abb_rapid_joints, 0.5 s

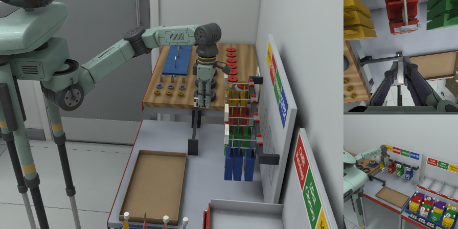R joints -54 107 73 90 72 104 -33, 739 52 249, 1 -4 -100, -13 -99 4, 12. Torso joints 615. Base. Camera 767 -1146 918, -11 85 -52, 99 12 0
MoveAbsJ [-54.3,106.5,73.3,89.7,71.5,104.2,-33.3], vmax, fine, tool0;
g_MoveTo 11.6;
Set_torso [614.8];
Set_base [0.0,0.0,0.0];

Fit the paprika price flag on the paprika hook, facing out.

MoveAbsJ [-49.0,109.7,70.9,80.2,72.0,110.0,14.6], vmax, fine, tool0;
g_MoveTo 8.9;
Set_base [-0.2,-0.1,0.0];
